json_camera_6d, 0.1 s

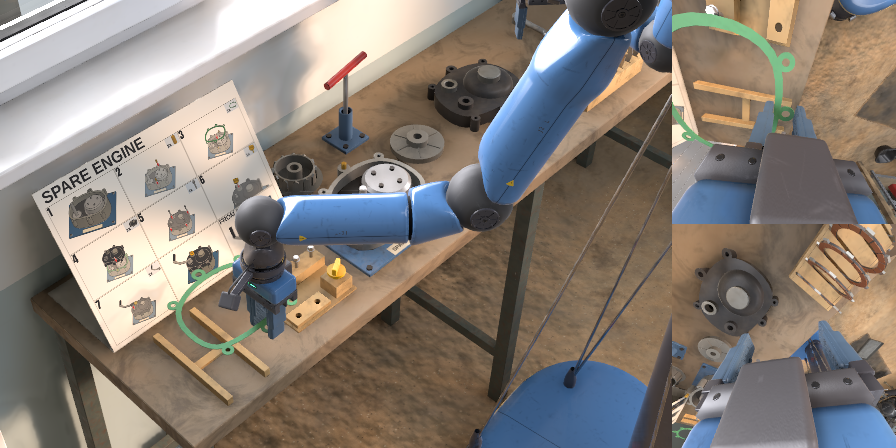R 419 -388 2147, 0 72 69, 100 -4 4, 94. L -110 157 1715, 0 72 69, 73 47 -49, 30. Base. Camera 1402, 0 -72 -70
{"right": {"position": [0.419, -0.388, 2.147], "rotation": [-0.058, -0.691, 0.720, 0.998, -0.042, 0.040], "gripper": 0.094}, "left": {"position": [-0.110, 0.157, 1.715], "rotation": [0.680, -0.507, 0.531, 0.734, 0.472, -0.489], "gripper": 0.030}, "base": [0.000, 0.000, 0.000]}

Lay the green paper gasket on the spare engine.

{"right": {"position": [0.418, -0.388, 2.147], "rotation": [-0.058, -0.691, 0.720, 0.998, -0.042, 0.040], "gripper": 0.094}, "left": {"position": [-0.083, 0.123, 1.727], "rotation": [0.680, -0.510, 0.527, 0.734, 0.470, -0.491], "gripper": 0.030}, "base": [0.000, 0.000, 0.000]}
